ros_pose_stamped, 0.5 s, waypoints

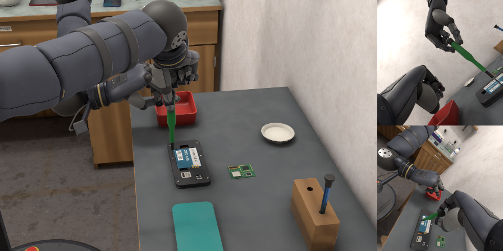R 421 -92 1022, 7 3 -100, -1 100 3, 3, tips 16 34 124, 16 59 125, 6 45 63, -10 43 56, -22 42 50. L 414 21 963, 84 25 -49, -51 3 -86, 0, tips 21 -44 80, 18 -48 125, 6 -43 74, -10 -40 67, -22 -39 60. Base. Camera 509 -868 1489, -6 83 -56, 100 7 -1
right_pose: {position: {x: 0.4208, y: -0.0918, z: 1.0216}, orientation: {x: -0.006, y: 0.999, z: 0.013, w: 0.036}}
right_gripper: {position: 0.0026}
right_thumb: {thumb_x: 0.0157, thumb_y: 0.0343, thumb_z: 0.1242}
right_index: {index_x: 0.0157, index_y: 0.0587, index_z: 0.1251}
right_middle: {middle_x: 0.0064, middle_y: 0.0450, middle_z: 0.0629}
right_ring: {ring_x: -0.0103, ring_y: 0.0430, ring_z: 0.0559}
right_little: {little_x: -0.0221, little_y: 0.0421, little_z: 0.0504}
left_pose: {position: {x: 0.4136, y: 0.0210, z: 0.9628}, orientation: {x: -0.644, y: 0.574, z: -0.267, w: 0.429}}
left_gripper: {position: 0.0000}
left_thumb: {thumb_x: 0.0209, thumb_y: -0.0443, thumb_z: 0.0803}
left_index: {index_x: 0.0176, index_y: -0.0479, index_z: 0.1246}
left_middle: {middle_x: 0.0060, middle_y: -0.0434, middle_z: 0.0743}
left_ring: {ring_x: -0.0101, ring_y: -0.0398, ring_z: 0.0666}
left_little: {little_x: -0.0223, little_y: -0.0387, little_z: 0.0599}
base: {forward: 0.0000, left: 0.0000, turn_left: 0.000}

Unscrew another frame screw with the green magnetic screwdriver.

right_pose: {position: {x: 0.4211, y: -0.0907, z: 1.0183}, orientation: {x: -0.297, y: 0.954, z: 0.021, w: 0.031}}
right_gripper: {position: 0.0000}
right_thumb: {thumb_x: 0.0183, thumb_y: 0.0542, thumb_z: 0.1172}
right_index: {index_x: 0.0189, index_y: 0.0403, index_z: 0.1182}
right_middle: {middle_x: 0.0063, middle_y: 0.0451, middle_z: 0.0630}
right_ring: {ring_x: -0.0106, ring_y: 0.0424, ring_z: 0.0556}
right_little: {little_x: -0.0217, little_y: 0.0422, little_z: 0.0504}
left_pose: {position: {x: 0.4144, y: 0.0210, z: 0.9624}, orientation: {x: -0.644, y: 0.574, z: -0.267, w: 0.429}}
left_thumb: {thumb_x: 0.0210, thumb_y: -0.0440, thumb_z: 0.0798}
left_index: {index_x: 0.0172, index_y: -0.0476, index_z: 0.1243}
left_middle: {middle_x: 0.0060, middle_y: -0.0432, middle_z: 0.0748}
left_ring: {ring_x: -0.0101, ring_y: -0.0399, ring_z: 0.0665}
left_little: {little_x: -0.0221, little_y: -0.0389, little_z: 0.0600}
base: {forward: 0.0002, left: 0.0000, turn_left: 0.000}
